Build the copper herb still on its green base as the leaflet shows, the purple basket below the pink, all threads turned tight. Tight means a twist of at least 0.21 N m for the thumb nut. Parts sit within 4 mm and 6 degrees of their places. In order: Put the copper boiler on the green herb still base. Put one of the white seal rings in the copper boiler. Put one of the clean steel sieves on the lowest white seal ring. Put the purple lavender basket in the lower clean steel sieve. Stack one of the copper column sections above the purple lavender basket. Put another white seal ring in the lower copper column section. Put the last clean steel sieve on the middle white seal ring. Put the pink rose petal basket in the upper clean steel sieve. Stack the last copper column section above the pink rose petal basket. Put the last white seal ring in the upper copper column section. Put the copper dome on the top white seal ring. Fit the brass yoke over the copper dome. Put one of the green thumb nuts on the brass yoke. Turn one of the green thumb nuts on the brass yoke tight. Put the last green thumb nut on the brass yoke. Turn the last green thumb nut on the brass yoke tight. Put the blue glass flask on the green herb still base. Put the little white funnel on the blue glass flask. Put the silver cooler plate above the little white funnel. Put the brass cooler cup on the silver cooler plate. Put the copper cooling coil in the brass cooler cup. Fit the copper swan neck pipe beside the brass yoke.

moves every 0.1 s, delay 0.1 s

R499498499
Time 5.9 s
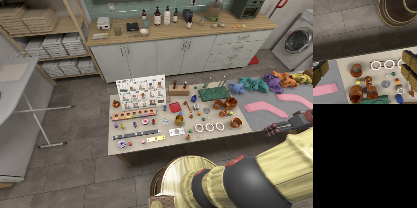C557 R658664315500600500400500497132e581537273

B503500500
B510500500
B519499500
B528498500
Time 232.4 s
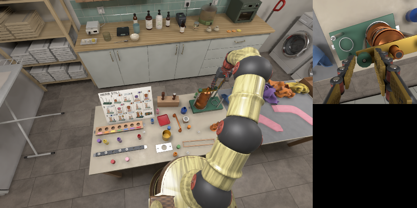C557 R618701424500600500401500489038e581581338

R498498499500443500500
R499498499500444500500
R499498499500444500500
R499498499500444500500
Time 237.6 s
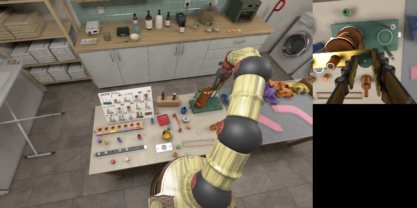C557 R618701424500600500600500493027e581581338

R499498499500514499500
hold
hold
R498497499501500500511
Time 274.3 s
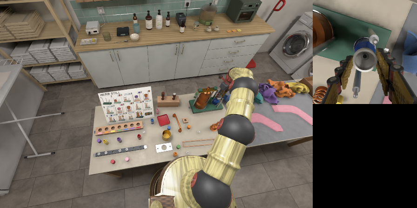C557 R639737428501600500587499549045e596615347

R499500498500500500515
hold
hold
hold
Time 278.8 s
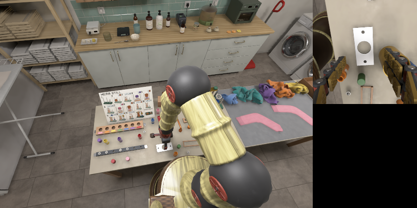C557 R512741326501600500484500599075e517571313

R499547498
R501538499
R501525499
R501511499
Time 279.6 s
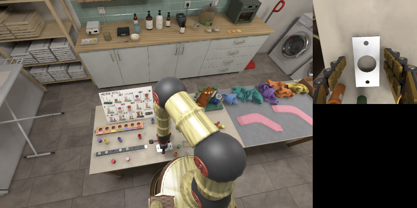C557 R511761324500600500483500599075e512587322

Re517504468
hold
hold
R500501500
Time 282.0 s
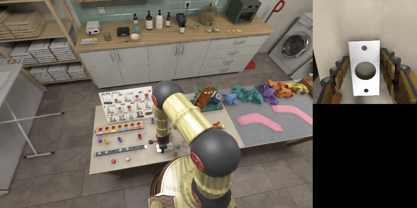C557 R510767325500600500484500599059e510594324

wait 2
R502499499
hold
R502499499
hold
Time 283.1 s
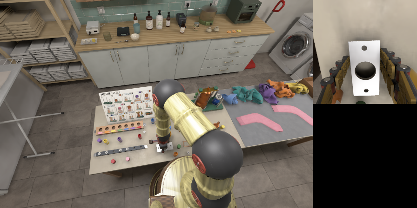C557 R510761324500600500484500599059e513586320

R504448503500501500500
R510453505500503500500
R521465513499507500500
R532478520499510499500
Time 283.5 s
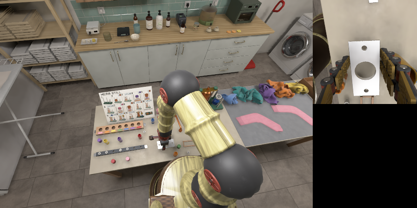C557 R513742327500600501487499599059e521569313

R542487526499513499500
R547491529500515500500
R549492530500516500500
R549492529501516499500
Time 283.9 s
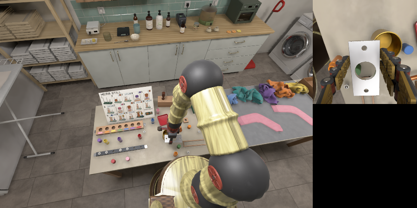C557 R530737337499600499506501600059e537566317

R549491529501516498500
R549492530500516499500
R550492531500515499500
R550492531500515499500
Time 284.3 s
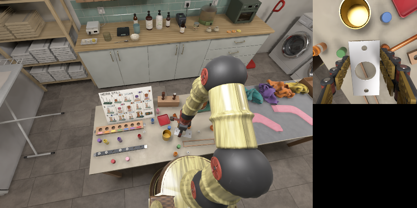C557 R549734350499600500529501596059e550565320

R550492530501516498500
R550492531501516498500
R549493530500516499500
R549492531500515499500
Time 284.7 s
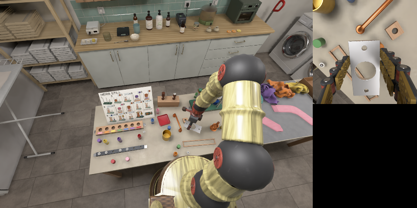C557 R569732362500600500549500587059e562567322

R549492530500515499500
R549492530501516499500
R549492530501516499500
R548492530500515499500
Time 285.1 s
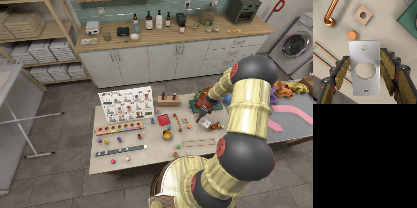C557 R589729374499600500567501574059e573570324

R548491530500515499500
R548492530500516499500
R547492530501516498500
R546492530501515498500
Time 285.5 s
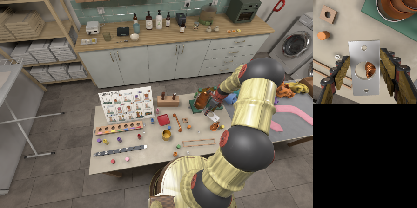C557 R609727386499600499582501557059e582576328

R545491531501515499500
R544491533501515499500
R542492536501516499500
R538493539500516499500
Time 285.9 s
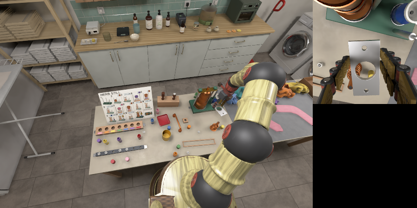C557 R628724400500600500593501538059e591585333

R531494544500515499500
R523496548501514499500
R510497550501510499500
R500497548
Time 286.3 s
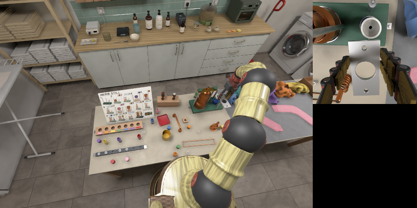C557 R640723419499600499599501517059e595601342

R495496538
R494496524502500499500
R496496510
Re503502510
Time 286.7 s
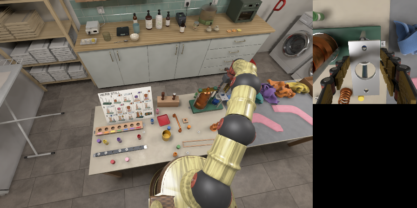C557 R639722432500600499599500515059e594610346

Re504500510
R499498499
hold
R497502500
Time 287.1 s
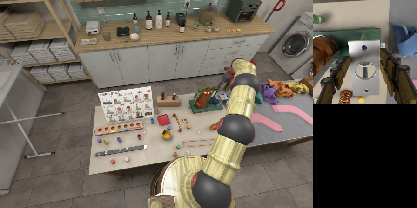C557 R639722433500600500599500515059e594610347

R497505499
R497509498
R498511498
R499512498
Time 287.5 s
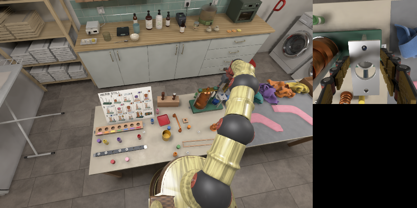C557 R639725433500600500599500515059e594613348

R499508498
R499503498
hold
hold
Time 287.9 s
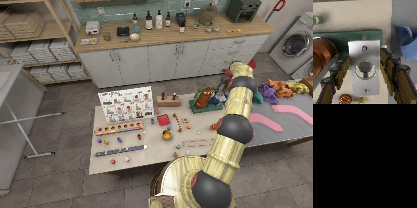C557 R639728434500600500599500515059e595615348

R499503498500500500513
hold
hold
hold
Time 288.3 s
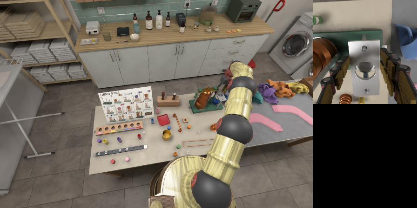C557 R639728434500600500599500515060e595616349

hold
hold
hold
hold
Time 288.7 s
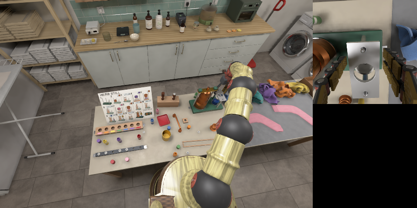C557 R638729433500600500599500515072e594615348

R498498498
hold
hold
hold
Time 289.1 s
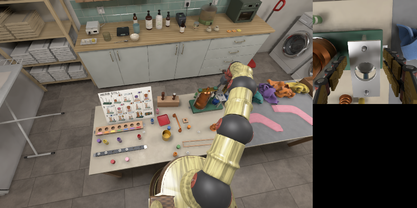C557 R638729433500600500599500515072e594615348

hold
R497497497
hold
R497497498
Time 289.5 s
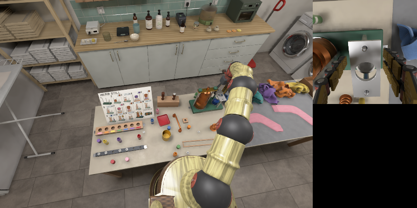C557 R638729433500600500599500515072e594614348

hold
hold
R499487498
R500477496
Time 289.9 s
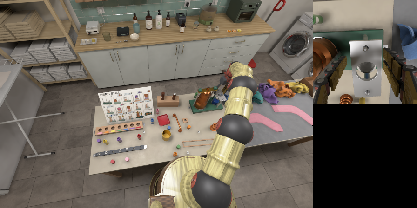C557 R638728433500600500599500515072e594613347

R501469489
R501472479
R503479471
R502490464
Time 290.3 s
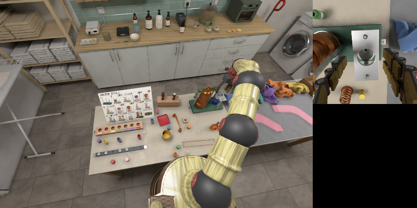C557 R639717426500600501599500515072e594600343

R496501458499498500500
R487505457499495500513
R475506456499494500500
R465506456499494500500
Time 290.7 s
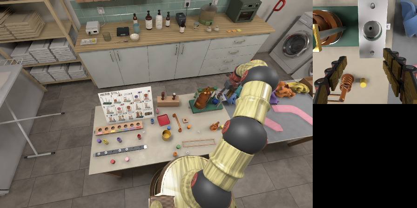C557 R634720409500600500598500520073e591588335

R457506460500493500500
R452507464500493500500
R450507468499493501500
R450508470499493501500
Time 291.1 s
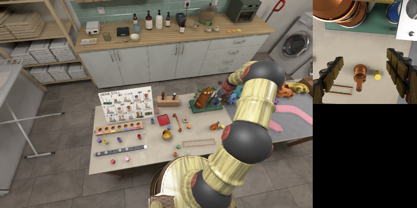C557 R616723395501600501595499530085e583577330

R450508473499493501500
R448508473499493500500
R448507473499493500500
R448507472500493501500
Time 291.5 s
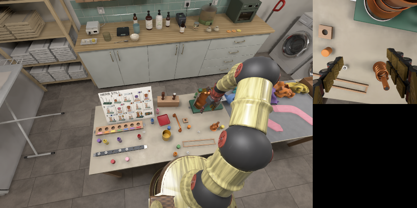C557 R595727384501600500592499540085e573572327

R448507472500493501500
R448507472500493501500
R448508472499493501500
R449508473499493501500
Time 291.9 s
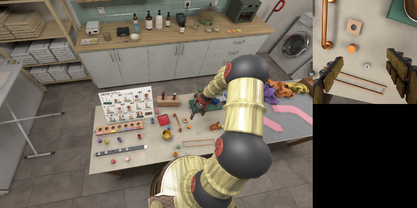C557 R574731373501600500587499549085e562569325

R449508473500493501500
R449508473500493501500
R449508473500493501500
R449508473500493501500
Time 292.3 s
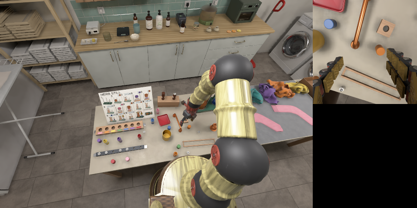C557 R553735362501600500582499558085e550569324

R449508473500493501500
R450508473500493501500
R451507474500493501500
R455507476499494501500
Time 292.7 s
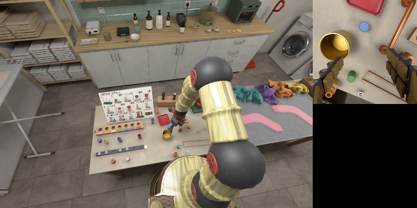C557 R532739352501600500575499566085e535570322

R465505481499495501500
R477503488500497501500
R489501494
hold
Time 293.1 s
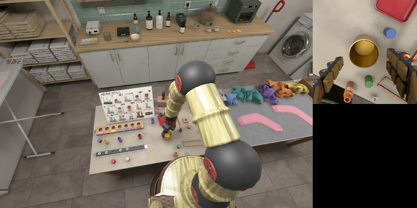C557 R521741346501600500572499569085e528571321

hold
R501498500500500501500
hold
hold
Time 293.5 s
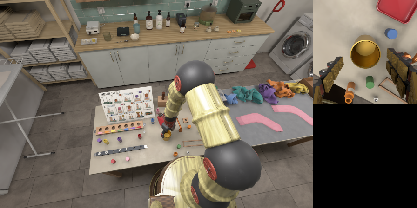C557 R520741346500600500572500569085e527571321

hold
hold
R502499499
R503500500
hold
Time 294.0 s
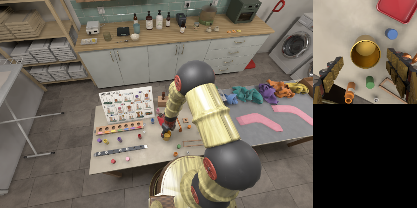C557 R521741347500600500572500569085e528571321

hold
R501498499
hold
R501501499
R501507500
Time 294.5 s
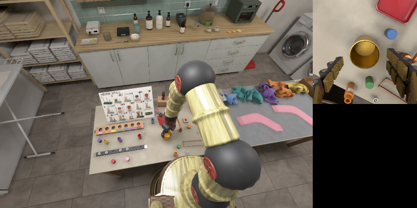C557 R521741347500600500572500569085e528571321

R501514500
R500518500
R501517499
R501513499
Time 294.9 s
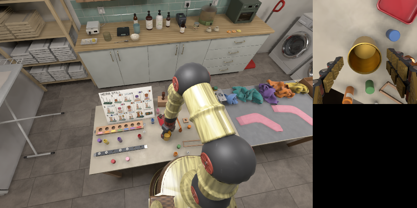C557 R521749347500600500572500569085e527577325

R501509498
R501504499
hold
hold
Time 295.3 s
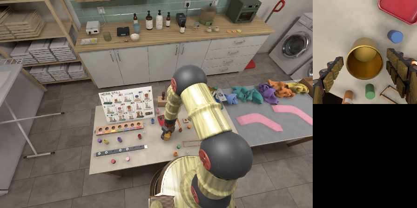C557 R521751347500600500572500569085e526580327

R501498499500500500471
hold
hold
hold
hold
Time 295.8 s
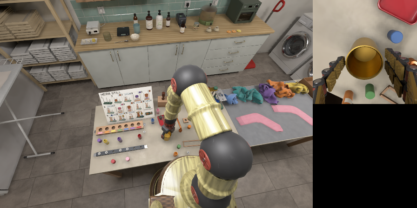C557 R521751347500600500572500569071e526580327

hold
hold
hold
hold
